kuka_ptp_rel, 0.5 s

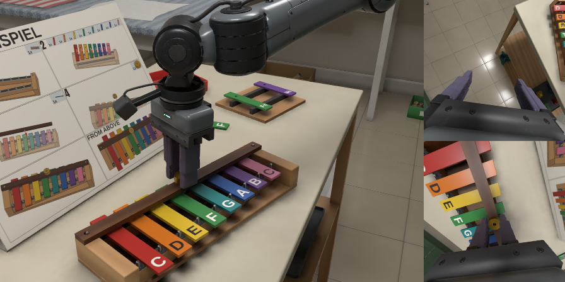R joints 37 0 7 49 44 -83 135, 600 -334 71, 1 0 -100, -7 -100 0, 25. L joints 86 31 -118 113 -48 -35 -32, 457 93 164, 40 -15 -91, -26 -97 5, 94. Torso joints 530. Base. Camera 1030 160 474, -63 -62 -47, -71 70 2

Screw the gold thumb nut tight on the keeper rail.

R: PTP_REL {A1 -0.08, A2 0.01, A3 0.01, A4 0.19, A5 -0.06, A6 0.18, A7 -0.12}
R: GRIP(39.5)
L: PTP_REL {A1 -0.01, A2 -0.10, A3 0.04, A4 -0.11, A5 0.01, A6 0.04, A7 0.00}
